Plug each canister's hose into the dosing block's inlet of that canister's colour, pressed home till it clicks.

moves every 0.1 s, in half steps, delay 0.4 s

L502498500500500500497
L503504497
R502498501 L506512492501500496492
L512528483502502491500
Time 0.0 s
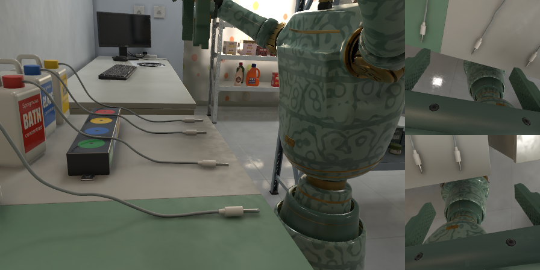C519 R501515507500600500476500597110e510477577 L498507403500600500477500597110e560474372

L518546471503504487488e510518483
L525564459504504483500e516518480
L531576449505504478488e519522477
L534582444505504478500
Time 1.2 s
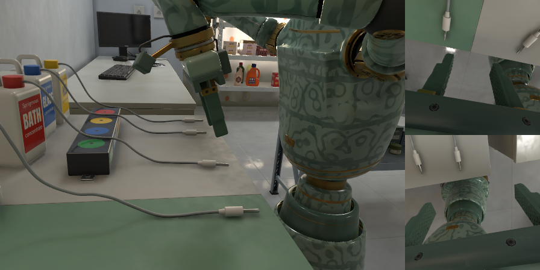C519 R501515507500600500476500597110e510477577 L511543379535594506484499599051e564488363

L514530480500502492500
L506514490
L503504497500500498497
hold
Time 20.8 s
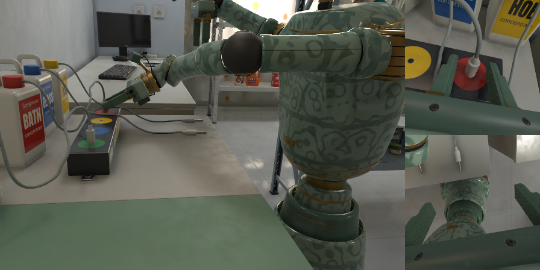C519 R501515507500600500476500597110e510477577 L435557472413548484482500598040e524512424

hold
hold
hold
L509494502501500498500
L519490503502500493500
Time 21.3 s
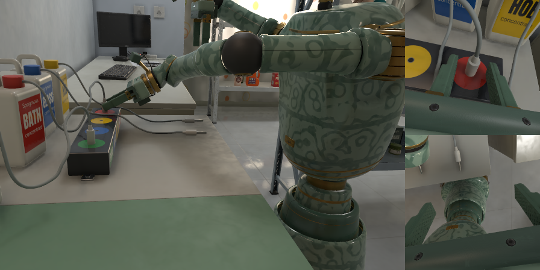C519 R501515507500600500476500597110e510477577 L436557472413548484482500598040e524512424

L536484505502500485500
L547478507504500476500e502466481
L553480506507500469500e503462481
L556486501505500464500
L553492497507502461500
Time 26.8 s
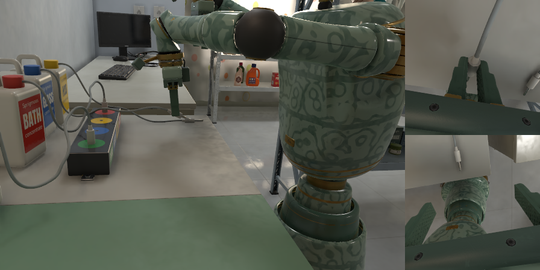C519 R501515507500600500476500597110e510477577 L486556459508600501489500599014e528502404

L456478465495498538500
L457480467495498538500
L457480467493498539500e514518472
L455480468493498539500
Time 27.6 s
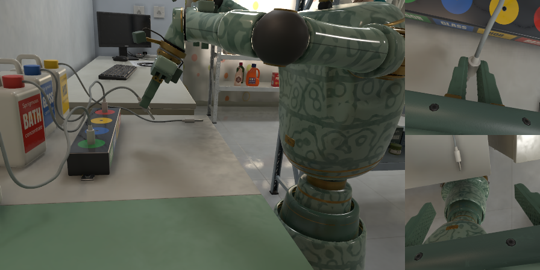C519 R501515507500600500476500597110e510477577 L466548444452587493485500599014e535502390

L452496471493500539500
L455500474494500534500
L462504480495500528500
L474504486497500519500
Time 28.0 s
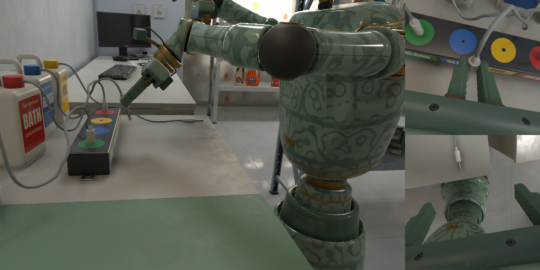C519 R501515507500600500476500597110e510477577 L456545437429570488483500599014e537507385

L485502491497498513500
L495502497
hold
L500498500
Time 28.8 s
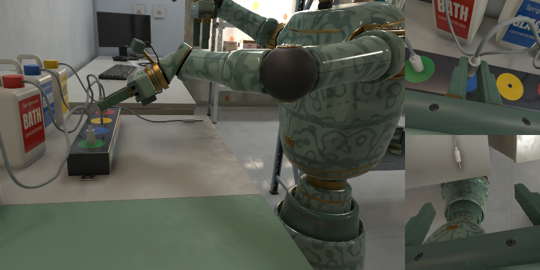C519 R501515507500600500476500597110e510477577 L445546431413547484482500598014e538516384

L486516495
L493522498
L498528500e499510502
L500534502e500512502
L502536500e500516502
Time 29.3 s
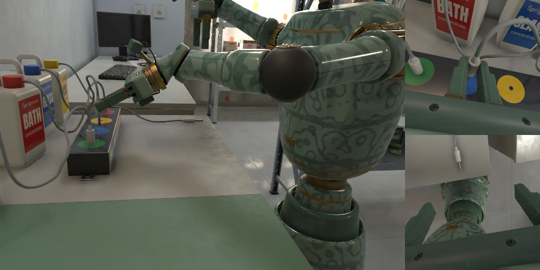C519 R501515507500600500476500597110e510477577 L443547431413548484482500598014e538516385

L502542500
L500544500
L502550500
L500544500
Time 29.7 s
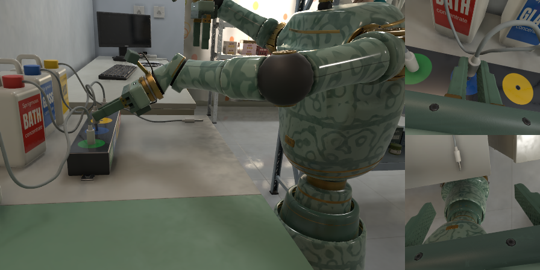C519 R501515507500600500476500597110e510477577 L442552430413547484482500598014e538519386

hold
L500532500
hold
L500530500
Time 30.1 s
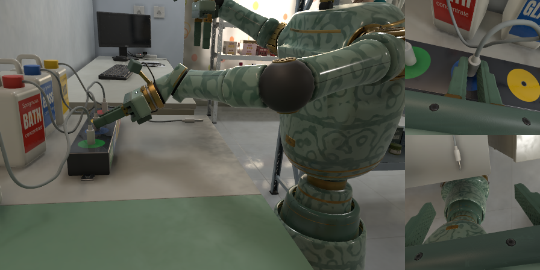C519 R502515507500600500476500597110e510477577 L442557430412545484482500598015e538522386

L500522500
L500514500
L500504500
L500498502
L500496502
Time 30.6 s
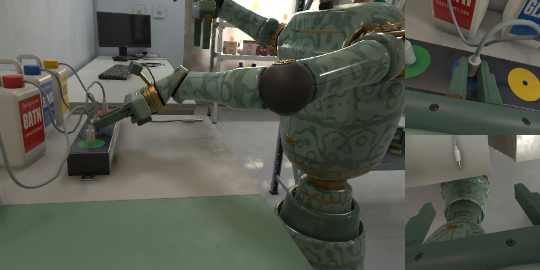C519 R502515507500600500476500597110e510477577 L442557430412544484482500598014e538523386

hold
hold
hold
L500496502498502500526
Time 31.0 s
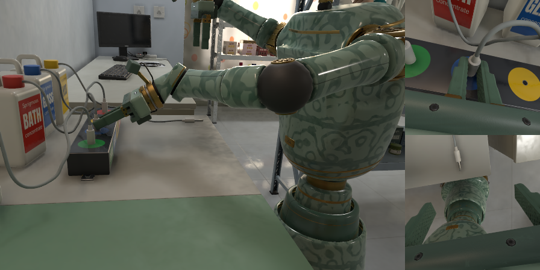C519 R501515507500600500476500597110e510477577 L442557430413547484482500598014e538522386

hold
L502496500500500500500
L502500500
hold
hold
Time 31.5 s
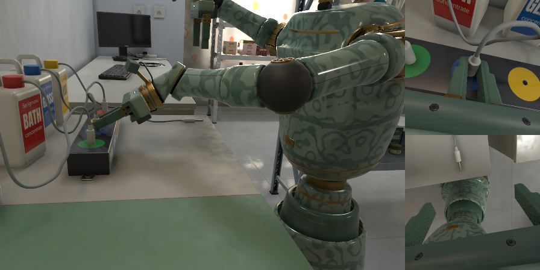C519 R501515507500600500476500597110e510477577 L442557430413548485482500598023e538522386

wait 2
L509496502500500498500
L519490503501500494500
L532482506502500485500e503472489
L545478514505500478500e502464491
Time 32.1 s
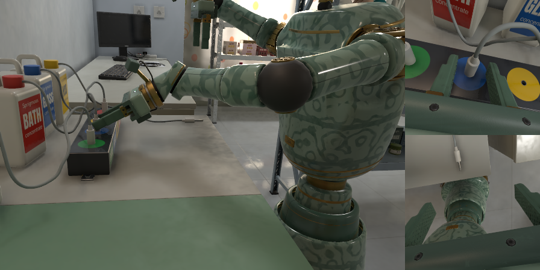C519 R501515507500600500476500597110e510477577 L442557431413548485482500598040e538521386

L552478526505500470500e496464499
L553484539506500466500e487464514
L547492550507500463500
L542494555507500461500
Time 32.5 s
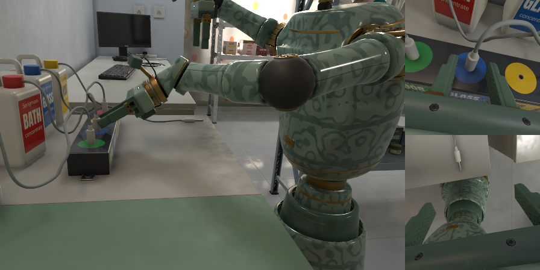C519 R501515507500600500476500597110e510477577 L446555431416552485483500598040e538519384

L540498560507500461500
L540498560507500461500
L539496558507500463500
L539496558507500463500
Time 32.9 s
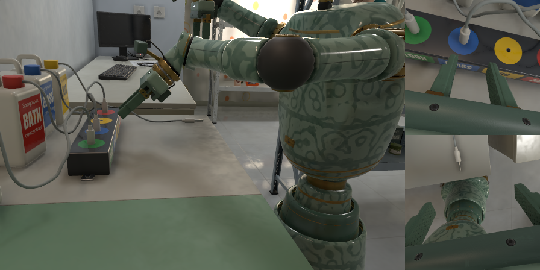C519 R501515507500600500476500597110e510477577 L457551439431571488483500599040e536511386

L539498558507500463500
L541498560507502463500
L541500560505502464500
L541502560505500462500
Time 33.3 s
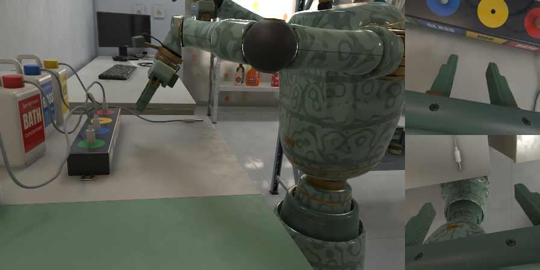C519 R501515507500600500476500597110e510477577 L465551452454588492483500599040e531505396

L542504562507500463500
L542508564507500463500
L544514563505500464500
L544518563505502464500
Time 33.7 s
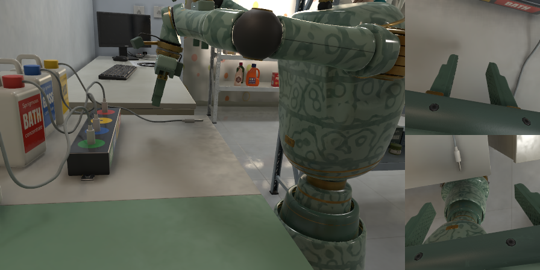C519 R501515507500600500476500597110e510477577 L474551465480598497485500599040e527501408

L545522565507502463500
L542526564506500466500
L540528560505500470500
L536528553503500477500e508536564
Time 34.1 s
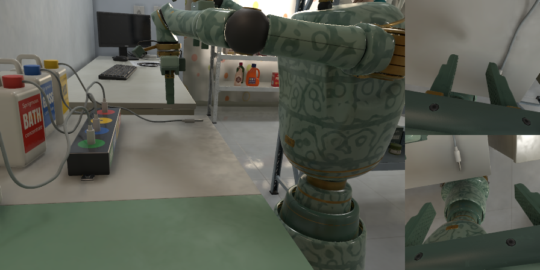C519 R501515507500600500476500597110e510477577 L483553478508600501485500599040e525501422

L525522533501498485500e505530544
L515512519500498492500e504518526
L506504509499500496500e506506515
hold
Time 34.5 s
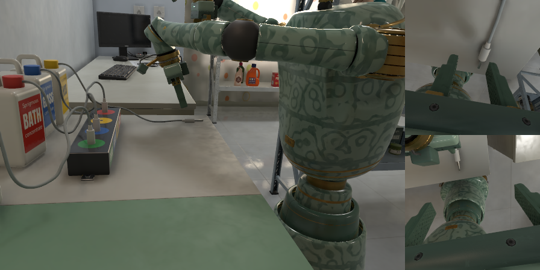C519 R501515507500600500476500597110e510477577 L492558492535593506486499599040e525507438

hold
hold
hold
hold
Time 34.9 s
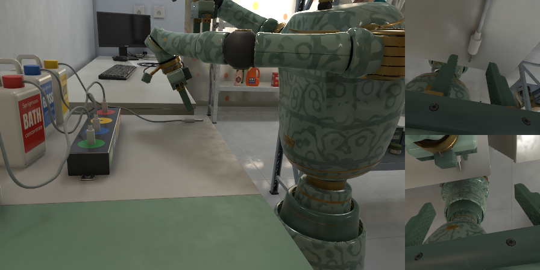C519 R501515507500600500476500597110e510477577 L496562497543590506486500599040e526511445

L501512498
L501524498
L501536498
L502540500
L502534500
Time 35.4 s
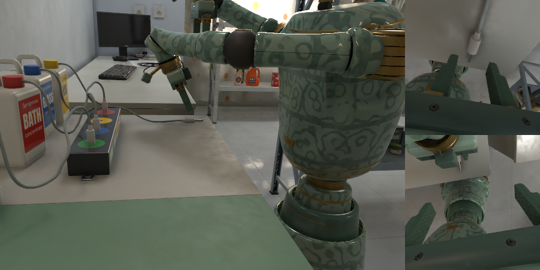C519 R501515507500600500476500597110e510477577 L496562497543590506486500599040e526511445

L502524500
L500512500
L500504500
hold
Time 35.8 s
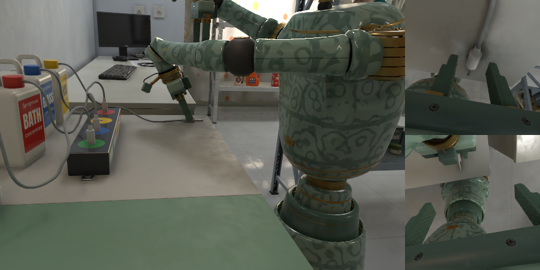C519 R501515507500600500476500597110e510477577 L496571497543590506486500599040e526516446

L502500500500500500460
hold
hold
hold
hold
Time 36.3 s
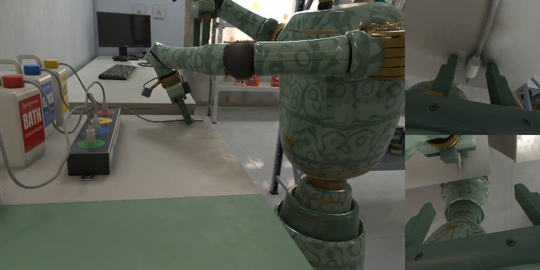C519 R501515507500600500476500597110e510477577 L496572497543590506486500599040e527517446

hold
L498490500499500504500
L496478499498500509500
L490460494498500515500
L483448490497500523500
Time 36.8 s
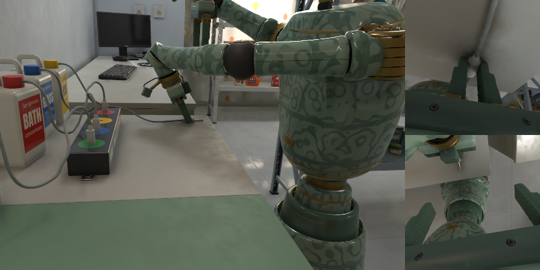C519 R501515507500600500476500597110e510477577 L496572497543590506486500599015e527517446

L474450480497500530500
L466454471496500534500
L460464464495500536500
L457472459493500539500
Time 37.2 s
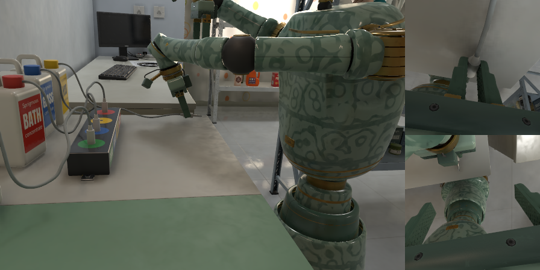C519 R501515507500600500476500597110e510477577 L494566496534594505486500599015e526514442

L455478458493500539500
L454480456495498538500
L457478457495498536500
L457478457493500537500
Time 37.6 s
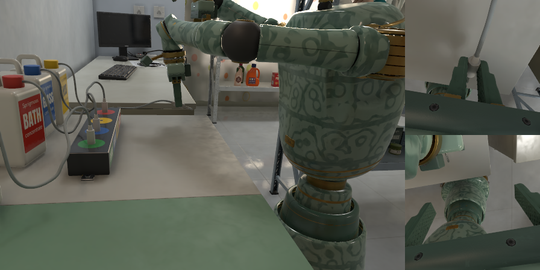C519 R501515507500600500476500597110e510477577 L486558490509600501485500599015e524506432

L457478457493500539500
L457476457493500539500
L457476457493498539500
L455478458495498538500
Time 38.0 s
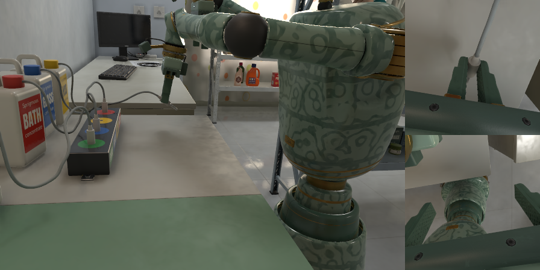C519 R501515507500600500476500597110e510477577 L476553480480598497485500599015e525503421

L455480458493500539500
L453482458493500539500
L453486458493500539500
L451488461493500537500
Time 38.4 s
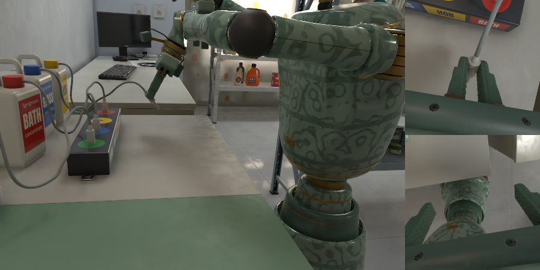C519 R501515507500600500476500597110e510477577 L466548471452588492484500599015e526502412

L450492463493498537500
L450496463493498539500
L455502470494500534500
L461504475495500528500
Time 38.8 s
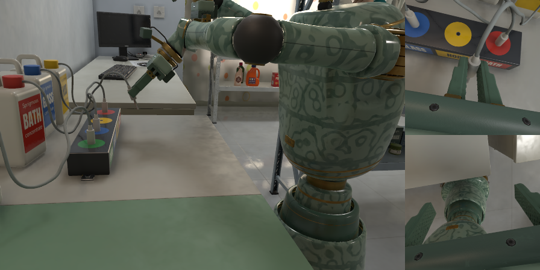C519 R501515507500600500476500597110e510477577 L455545461430570488484500599015e528504405

L471504482497500519500
L483502490497500513500
hold
L500500500
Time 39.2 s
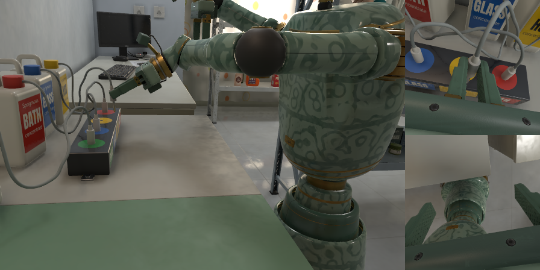C519 R501515507500600500476500597110e510477577 L444545454414549485482500598015e529510401

hold
hold
hold
hold
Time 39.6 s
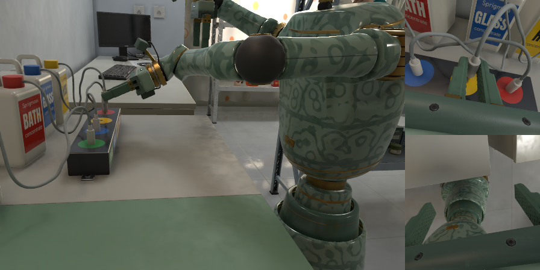C519 R501515507500600500476500597110e510477577 L441545452411542484482500598015e529513401

hold
L493504498
L486510493
L488518495
L495524497
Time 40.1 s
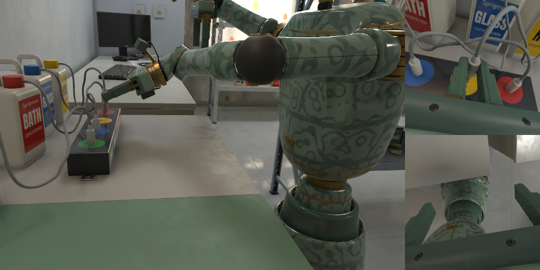C519 R501515507500600500476500597110e510477577 L441546452411542484482500598015e529513401

L500530500
L500532500
L500536500e501514504
L502542500e501514504
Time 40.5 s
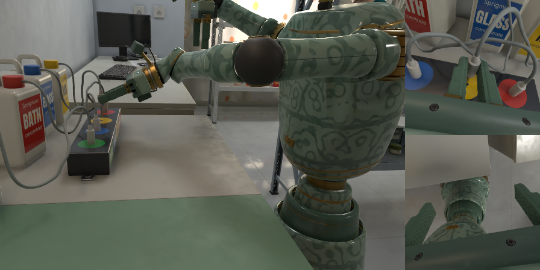C519 R501515507500600500476500597110e510477577 L439548451411542484482500598015e529514402

L502542500
L500550500
L500552500
hold
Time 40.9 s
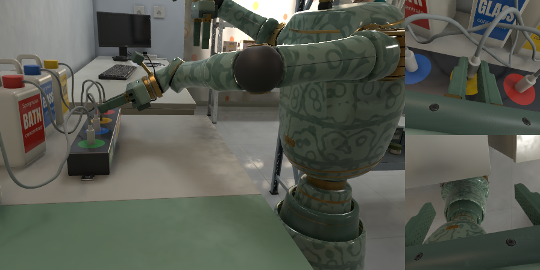C519 R501515507500600500476500597110e510477577 L439554451410541484482500598015e529518403

hold
hold
L502522501
L500514502
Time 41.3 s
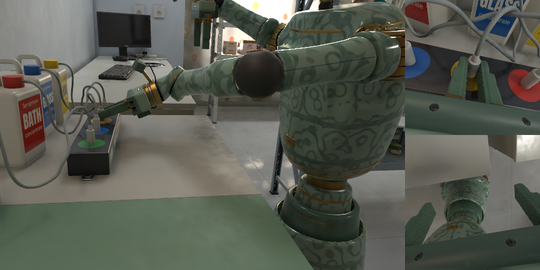C519 R501515507500600500476500597110e510477577 L438557451409539483482500598015e529520403

L500504502
L502496501
hold
L502494501
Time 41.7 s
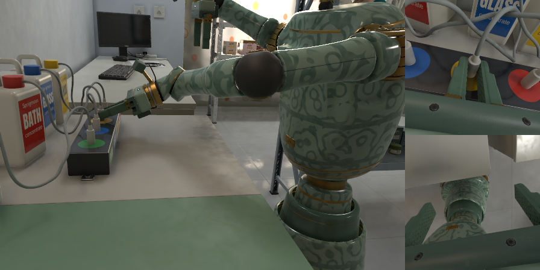C519 R501515507500600500476500597110e510477577 L438557451409539484482500598015e529520403

hold
hold
L502494501500502498526
hold
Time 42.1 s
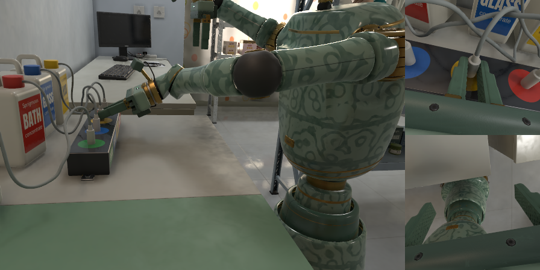C519 R501515507500600500476500597110e510477577 L438557451410541484482500598015e529519403

hold
hold
hold
hold
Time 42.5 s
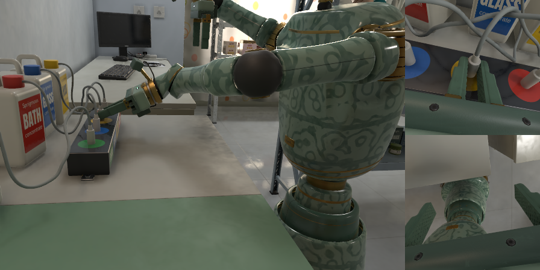C519 R501515507500600500476500597110e510477577 L438557451410542484483499598030e529519402

hold
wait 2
L502502500
hold
hold
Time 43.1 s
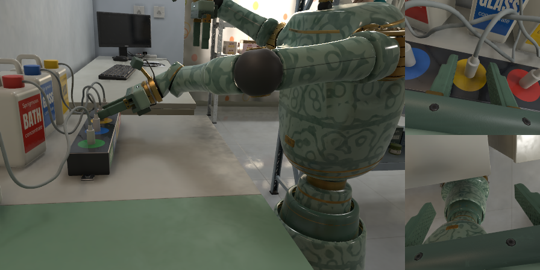C519 R501515507500600500476500597110e510477577 L439556451411542485483500599041e529519402

hold
L506496501500500498500
L515492502501500494500
L528484505503500489500e501480489
L541476508504498483500e503470487
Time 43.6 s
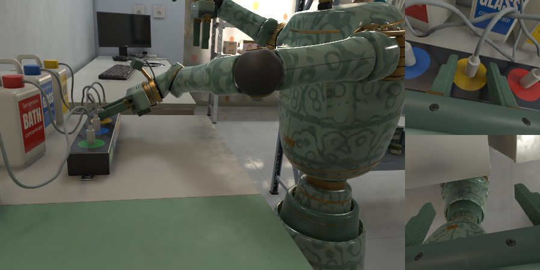C519 R501515507500600500476500597110e510477577 L439557451411542485483500599041e529519402

L556466511504498476500e502464485
L567460512505500472500e504458483
L571458511505500470500
L571454513504500468500
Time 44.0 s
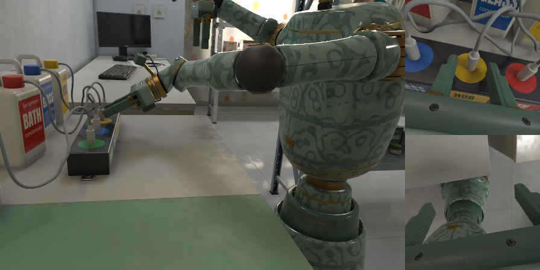C519 R501515507500600500476500597110e510477577 L443555452414548485483500599041e530517401

L563460513505498472500
L550466510505498478500
L532478506502500485500
L521484503501500489500
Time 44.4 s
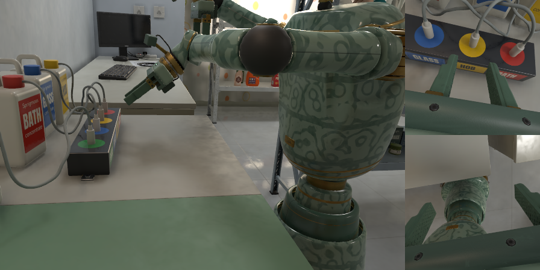C519 R501515507500600500476500597110e510477577 L457546455425565487483500599041e531508397

hold
hold
hold
hold
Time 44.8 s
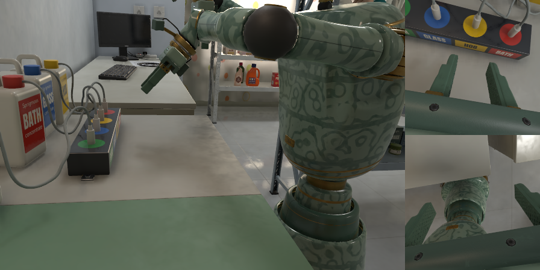C519 R501515507500600500476500597110e510477577 L467540456435575489483500599041e531501396

L502498501
hold
hold
hold
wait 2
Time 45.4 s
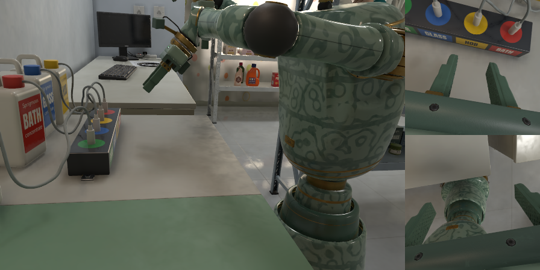C519 R501515507500600500476500597110e510477577 L468539456436576489483500598041e532500396

hold
hold
hold
hold
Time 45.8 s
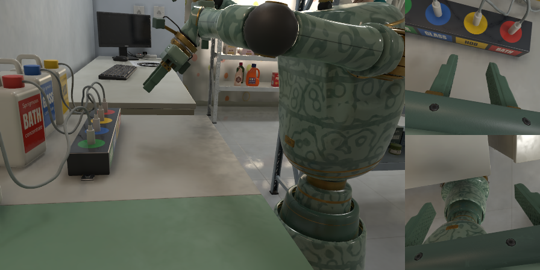C519 R501515507500600500476500597110e510477577 L468539456436576489483500598041e532499396

hold
hold
hold
hold
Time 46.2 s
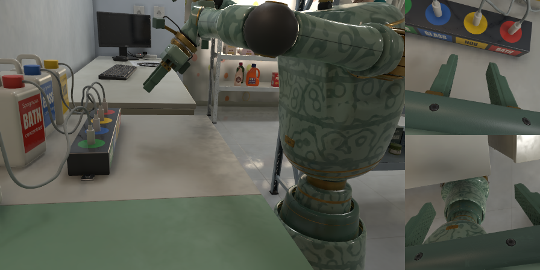C519 R501515507500600500476500597110e510477577 L468539456436576489483500598041e532499396

done
